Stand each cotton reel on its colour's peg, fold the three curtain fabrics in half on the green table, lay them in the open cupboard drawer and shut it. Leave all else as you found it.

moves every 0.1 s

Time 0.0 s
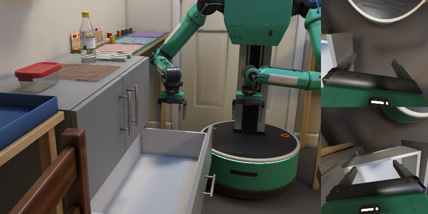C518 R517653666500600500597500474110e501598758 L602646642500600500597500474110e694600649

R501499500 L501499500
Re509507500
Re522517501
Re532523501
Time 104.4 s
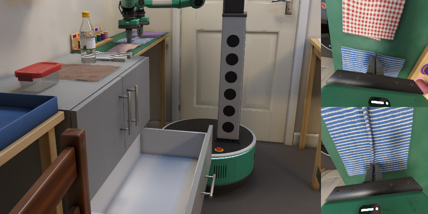C518 R467578828500600500402500520005e556520857 L455578780500600500402500519002e470498691

hold
L502502499
hold
hold
L502503498
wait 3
R502503500
hold
R502502500 L502502499
hold
L502503498
hold
hold
R502503500 L502502498
hold
L501503499
R502502500
hold
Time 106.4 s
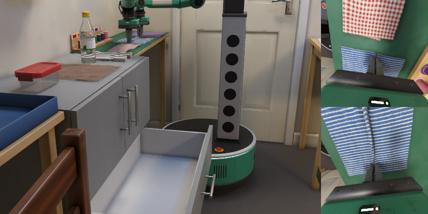C518 R467578828500600500402500520005e556520857 L455578780500600500402500519002e470498691

hold
R502503500 L502502498
hold
hold
R502502500 L502503499
hold
hold
hold
R502503500 L502502498
hold
hold
R502502500 L501503499
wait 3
R502503500 L502502499
hold
hold
R502502500
hold
L501503499
hold
R502503500
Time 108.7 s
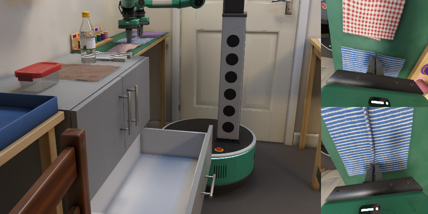C518 R467578828500600500402500520005e556520857 L455578780500600500402500519002e470498691

L502502499
hold
hold
R502502500
hold
L501503499
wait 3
R501499500 L501499499500500500500
R501496500 L501496499
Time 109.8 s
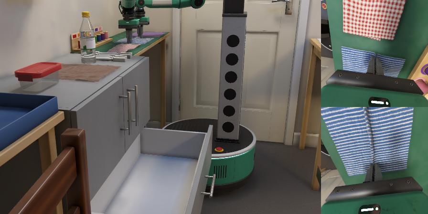C518 R467578828500600500402500520004e556520857 L455578779500600500402500519002e470498691

R500490500500500500495 L500490499
R500485499 L500485499
R500481499 L499481500
R499479500 L498479500
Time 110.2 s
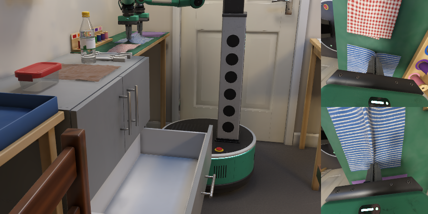C518 R467572828500600500402500520002e556520858 L454571779500600500402500519002e469496690

R496479501501499500500 L496478501
R494479501 L495479501
R493480501 L493480501
R491480501 L491481501
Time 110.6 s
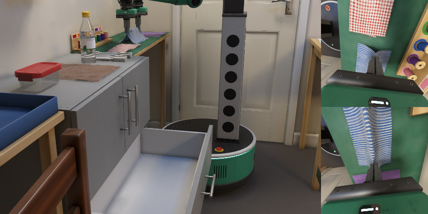C518 R464563829500600500402500519002e553519859 L452563780500600500402500519002e466493689

R490481502 L489482502
R488482502e483496503 L488483502
R487484502e482496503 L488483502
R487484503e482496501 L488484503
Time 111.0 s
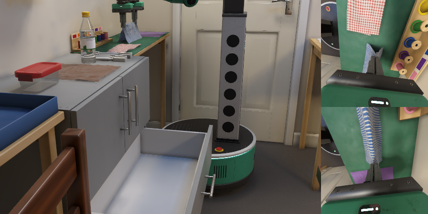C518 R459556830500600501402500519002e546518859 L446555781500600500402500519002e463490690

R489486502e485496500 L489486503
R491488502 L490487502
R493490501 L493490501
R495492500 L496493500
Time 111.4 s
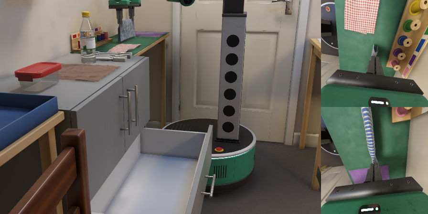C518 R454551830500600500402500519002e542517859 L442551782500600500402500519002e461487691

L498496500
hold
hold
hold
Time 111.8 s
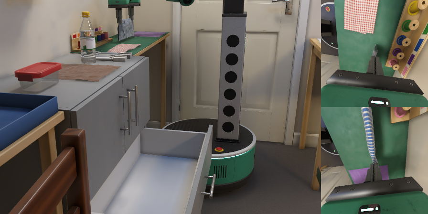C518 R454551830500600500402500519002e541516859 L442550782500600500402500519002e461487691

hold
hold
hold
hold
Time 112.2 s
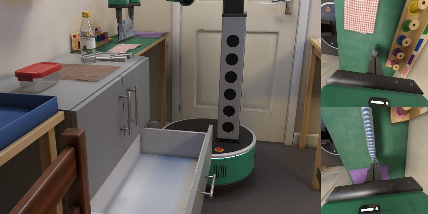C518 R454551830500600500402500519002e541516859 L442550782500600500402500519002e461487691

R502500499 L503501499
R504502499 L505502499
R507504499 L507504498
R509505498 L508505498500501500500
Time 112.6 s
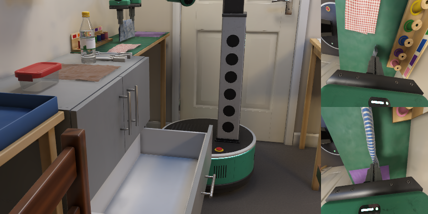C518 R456552830500600501402500519002e542517859 L443552782500600500402500519002e461487691

R511507497499501500500 L510507497
R512508497 L512509497
R512509497 L512510497501500500500
R512509497 L512509497
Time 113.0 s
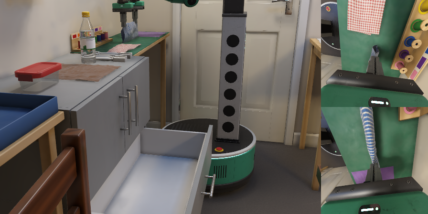C518 R461556829500600500402500520002e547518859 L448556781500600500402500520002e463490690

R511509497 L511509497
R511510497 L511509497
R511510497 L512509497
R512510497 L512510497
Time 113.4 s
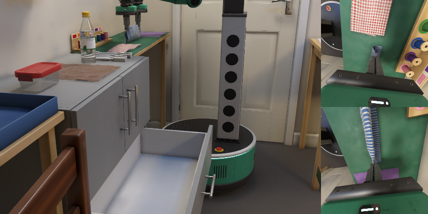C518 R465561828500600500402500520002e552519859 L453560780500600501402500520002e466492688

R512509497 L511510497
R511509497 L511510497
R511510497 L511510497
R511510497 L511510497e502503499
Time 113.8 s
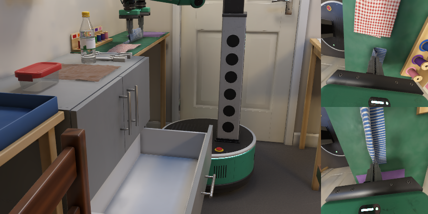C518 R470565827500600499402500520002e557520859 L457565779500600500402500520002e468495687

R511510497 L511510497
R511509497e507499502 L511509497
R511509497 L512509497
R512509497 L512509497
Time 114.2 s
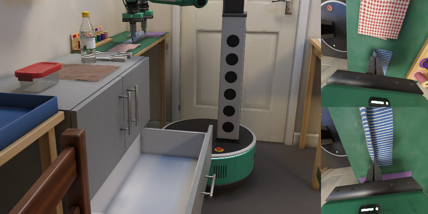C518 R474570826500600500402500520002e561520859 L462569778500600500402500520002e470496687

R512510497 L512510497
R511510497 L512510497
R511509497 L511509497
R511508497 L511508497
